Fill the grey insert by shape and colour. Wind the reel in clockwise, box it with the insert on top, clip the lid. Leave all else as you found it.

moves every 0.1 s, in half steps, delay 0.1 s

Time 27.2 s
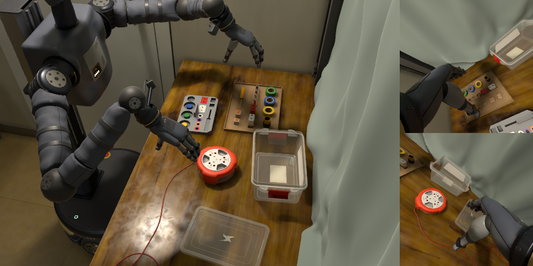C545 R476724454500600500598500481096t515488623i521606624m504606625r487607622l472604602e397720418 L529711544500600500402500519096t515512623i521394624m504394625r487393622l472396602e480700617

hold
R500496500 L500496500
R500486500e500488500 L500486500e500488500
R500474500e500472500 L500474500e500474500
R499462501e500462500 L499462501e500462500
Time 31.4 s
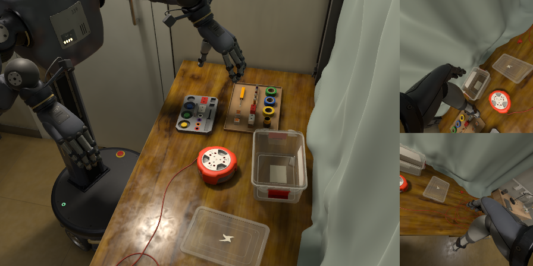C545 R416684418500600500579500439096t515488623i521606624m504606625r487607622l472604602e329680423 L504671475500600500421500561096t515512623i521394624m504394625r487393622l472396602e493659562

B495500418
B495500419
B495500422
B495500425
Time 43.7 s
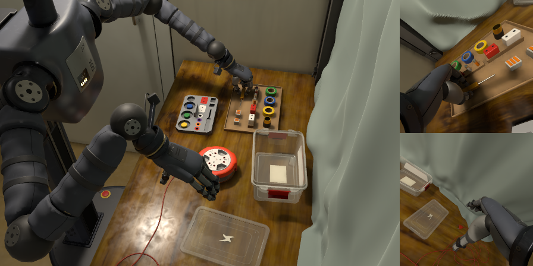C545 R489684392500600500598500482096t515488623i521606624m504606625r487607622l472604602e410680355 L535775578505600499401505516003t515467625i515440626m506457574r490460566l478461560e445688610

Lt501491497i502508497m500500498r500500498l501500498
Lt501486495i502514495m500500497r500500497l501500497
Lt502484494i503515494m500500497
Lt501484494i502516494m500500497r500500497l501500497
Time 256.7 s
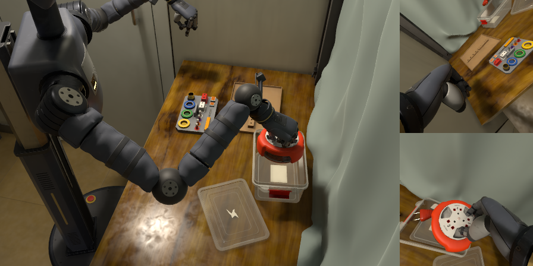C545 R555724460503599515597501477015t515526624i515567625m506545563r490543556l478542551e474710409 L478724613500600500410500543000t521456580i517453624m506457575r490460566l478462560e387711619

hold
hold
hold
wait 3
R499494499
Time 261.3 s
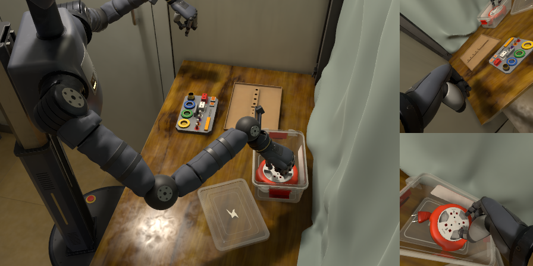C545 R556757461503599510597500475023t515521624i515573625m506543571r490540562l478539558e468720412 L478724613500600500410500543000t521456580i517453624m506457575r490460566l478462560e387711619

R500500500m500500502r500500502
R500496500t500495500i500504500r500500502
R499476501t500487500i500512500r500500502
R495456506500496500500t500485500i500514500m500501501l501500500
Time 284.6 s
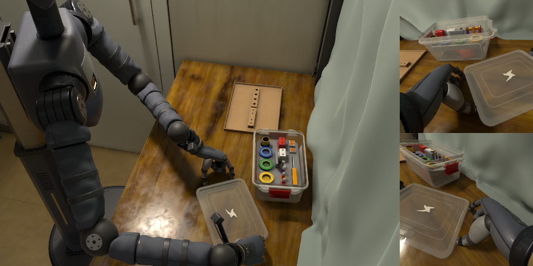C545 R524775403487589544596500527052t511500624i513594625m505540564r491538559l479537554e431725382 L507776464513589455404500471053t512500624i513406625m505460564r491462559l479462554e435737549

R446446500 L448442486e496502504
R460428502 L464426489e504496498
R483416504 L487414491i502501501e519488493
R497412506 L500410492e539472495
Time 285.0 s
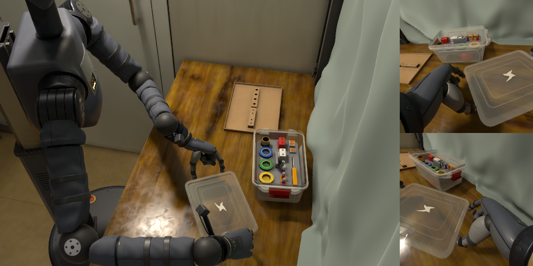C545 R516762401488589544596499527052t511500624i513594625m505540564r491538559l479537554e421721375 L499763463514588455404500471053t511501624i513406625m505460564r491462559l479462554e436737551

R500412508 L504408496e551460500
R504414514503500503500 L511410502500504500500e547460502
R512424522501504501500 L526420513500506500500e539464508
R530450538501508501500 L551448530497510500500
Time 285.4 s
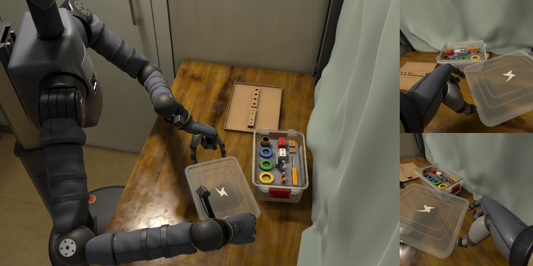C545 R517744402488589545597500526052t511500624i513594625m505540564r491538559l479537554e421714369 L501744464513589456404500472053t511501624i513406625m505460564r491462559l479462554e445730551

R545480552501512501500 L577478546497516500500
R551496560501514501500 L589494554499518501500
R553500561503514500500 L591498555499516499500
R551502560503514500500 L589498554497516497500e522466539
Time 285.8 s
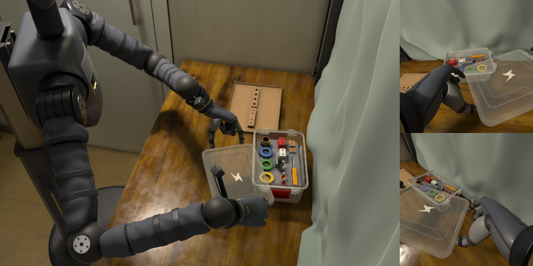C545 R527739412492589545599501517053t511500624i513594625m505540564r491538559l479537554e429712371 L517740475508589455402499482053t511501624i513406625m505460564r491462559l479462554e451723559

R551502560501516499500 L588500552499518499500
R553502561501516499500 L589498551499518499500
R551502563501514499500 L589500551497516500500
R551502563501514499500 L589500551497516500500
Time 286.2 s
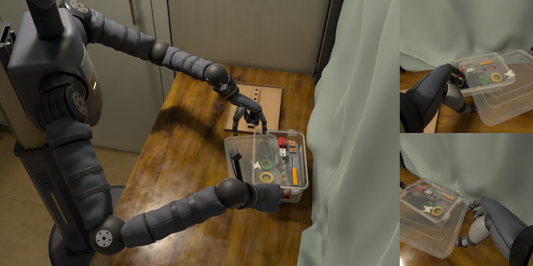C545 R539740423497589546600501505053t512499624i513594625m505540564r491538559l479537554e440716377 L536740487502589454400499494053t512501624i513406625m505460564r491462559l479462554e455716566

R551502563501516499500 L587500549499516499500
R551502560501514499500 L583498545497516497500
R545504554500512500500 L576502539497514497500
R532512542500510500500 L555508526499510499500
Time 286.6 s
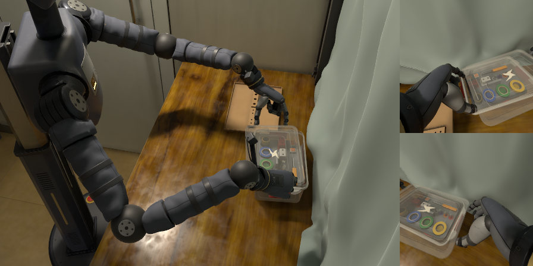C545 R550741435502589546600500494053t512499624i513594625m505540564r491538559l479537554e450720387 L555741499497588453400499506053t512501624i513406625m505460564r491462559l479462554e461707564

R520516529501506499500 L532514513
R507510517 L513508501500502497500
hold
R499500507 L498498493
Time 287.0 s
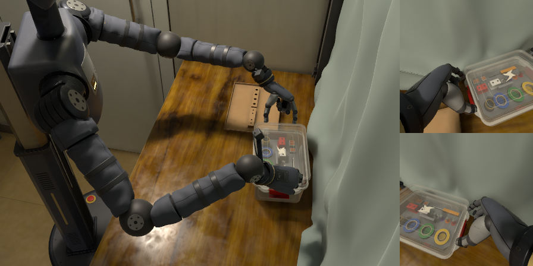C545 R554743439505589546599500490053t512499624i513594625m505540564r491538559l479537554e454721393 L561743503496589454400500509053t512501624i513406625m505460564r491462559l479462554e465702558

hold
R500502508 L498500493
R499510507 L497506492
R497516506 L497514492
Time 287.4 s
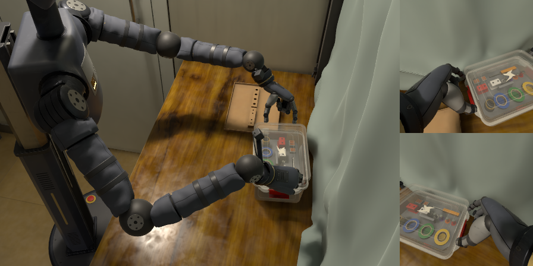C545 R554743439505589546599500490053t512499624i513594625m505540564r491538559l479537554e454721393 L561744503496589454400500509053t512501624i513406625m505460564r491462559l479462554e465702559

R497518506 L497518492
R499516507 L498516493
R499514507 L498514493
R499512507 L500510492
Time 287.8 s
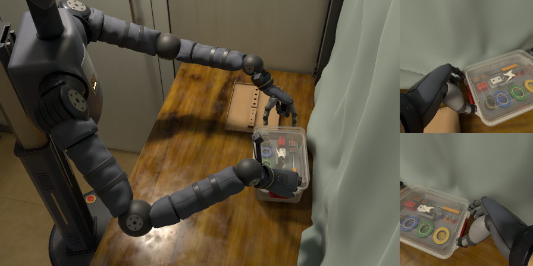C545 R554747439505589546599500490053t512499624i513594625m505540564r491538559l479537554e453722393 L561748503496589454400500509053t512501624i513406625m505460564r491462559l479462554e464704558

R499510507 L498508490
R499510507 L497506492
R499510507 L497506492
R499510507 L500504492
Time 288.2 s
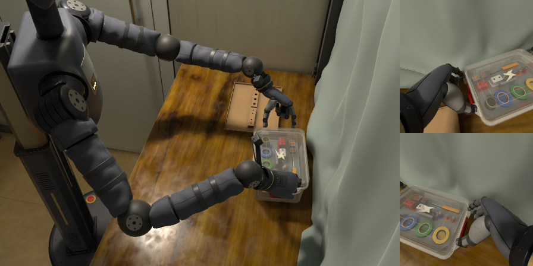C545 R554749439505589546599500489053t512499624i513594625m505540564r491538559l479537554e453723394 L561749503496589454400500509053t512501624i513406625m505460564r491462559l479462554e464704557

L500504492499502501500
hold
hold
hold
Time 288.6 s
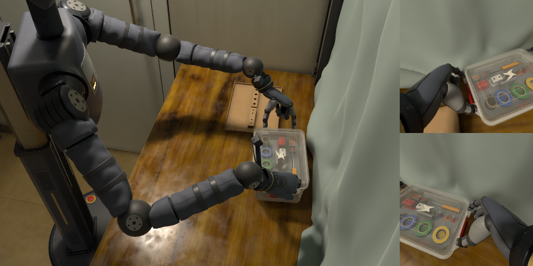C545 R554750439505589546599500490054t512499624i513595625m505540564r491538559l479537554e453723394 L561750503495589454400500509053t513501624i513406625m505460564r491462559l479462554e464704556

R497500494 L499500504
R496496480 L502496518
R497484465 L503482535
R496470456 L504468544
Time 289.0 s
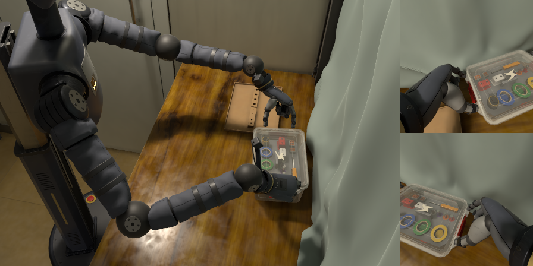C545 R554749436505588547599500490053t515499624i515594625m505540564r491538559l479537554e452723393 L561749506495588454400500510053t516501624i515406626m505460564r491462559l479462554e464704557

R495466463 L502466537
R498478482 L502480518
hold
hold
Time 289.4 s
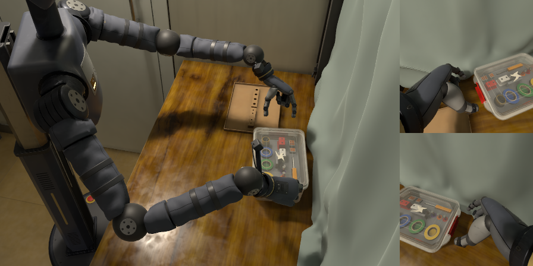C545 R553744430505588547599500490053t515499624i515594625m505540564r491538559l479537554e451720389 L562744512495588453400500510053t516501624i515407626m505460564r491462559l479462554e464703562

L500500500
Lt507496501i500496499m500501501
Lt533478499i502483495m500502518r500502508l501500502
Lt553451486i507464484m499475554r499494539l500501520
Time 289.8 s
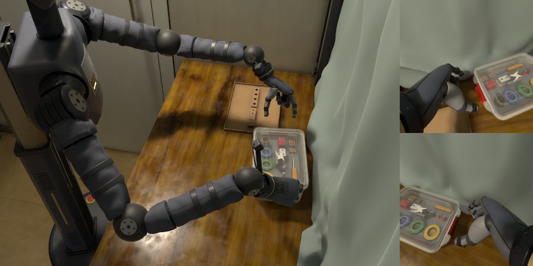C545 R553744430505588547599500490053t515499624i515594625m505540564r491538559l479537554e451720389 L562744512495588453400500510051t521498625i515404625m505460565r491462559l479462554e464702562

Lt548428467i509459476m499418555r494449561l493477546
Lt514421454i509471480m499386516r488404538l480432540
Lt487440461r490404502l479417511
Lt484470480i503494493m500470485r499444482l487442488
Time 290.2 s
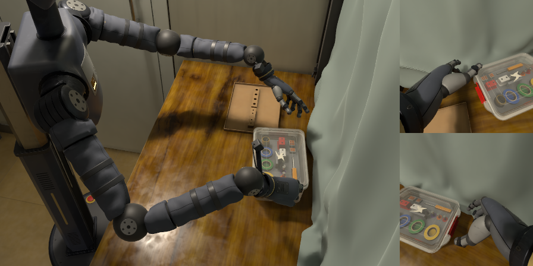C545 R553744430505588547599500490053t515499624i515594625m505540564r491538559l479537554e451720389 L562744512495588453400500510038t574417588i525361602m504367619r481395621l467421606e464702562

Lt491490494i501498498m500499498l497480488
Lt497503506i502507507m500530517r502505504l500495495
Lt491512514i502518515m501581508r505555517l503523513
Lt481518517i502522517m501601468r508595490l513566505
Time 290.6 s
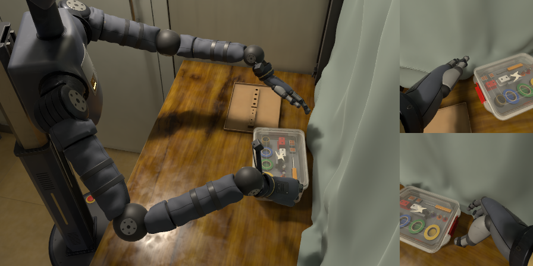C545 R553744430505588547599500490053t515499624i515594625m505540564r491538559l479537554e451720389 L562744512495588453400500510020t559401579i527362603m504370619r482367608l459382590e464702562

Lt476517513i501523514m501573443r508586450l518579474
Lt482511505r504544439l512554455
Lt490505501l507516460
Lt497502499i500503502m500500493l503500485
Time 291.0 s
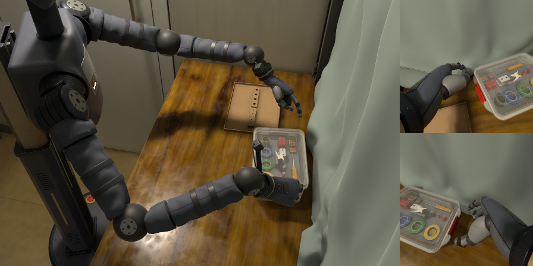C545 R553744430505588547599500490053t515499624i515594625m505540564r491538559l479537554e451720389 L562744512495588453400500510000t534419595i529388620m505461570r490463565l477464565e464703562

Lt500502500m500499495r500500497l501499495
Rt507504501i500504499m500500502 Lt500502500
Rt533522500i502517495m500497517r500498507l500500502 Li500501500l500500498
Rt554549486i506530488m499523553r499505538l500499517 Ll500500498
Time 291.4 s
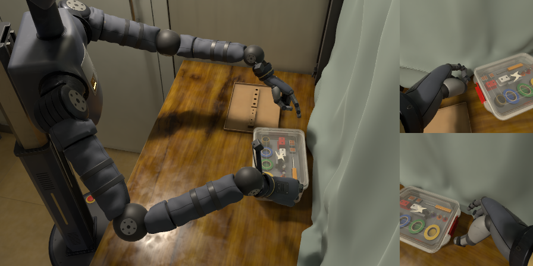C545 R553744430505588547599500490052t520501625i515596625m505540565r491538559l479537554e451720389 L562744512495588453400500510000t533422594i529390622m505460564r490462559l478463556e464703562

Rt549572467i508538479m499579556r494549561l493521546
Rt515580454i509532477m499613519r492599538l481566542 Ll500499499
Rt489560461m500590486r491600501l480585511
Ri503507493m500532485r499552486l486560490
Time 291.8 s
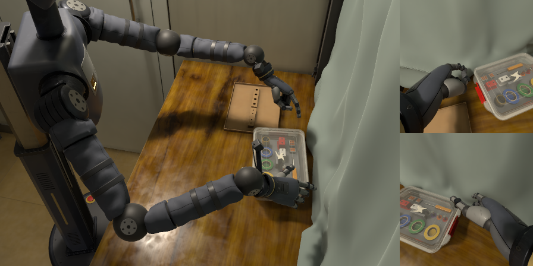C545 R553744430505588547599500490037t576583587i525638602m504630620r483606621l467577606e451720389 L562744512495588453400500510000t533422594i529390621m505460564r490463559l478463554e464703562

Rt488510495i501499501m500503497r501511492l496525484
Rt495497506i502494507m500474516r502489507l499504496
Rt491489514i502481516m500421509r504443514l503477513
Rt484483516i502477517m501399469r506407484l513433507
